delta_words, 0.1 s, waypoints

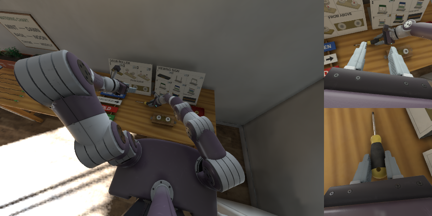R -105 841 555, -67 71 23, 33 0 94, 32. L -194 508 451, 39 75 54, 81 1 -59, 50. Base. Camera 884, 0 86 52, 100 0 0

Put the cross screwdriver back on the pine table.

R right 2 down 9 near 1 ccw 1 close 3 L left 1 B500500500
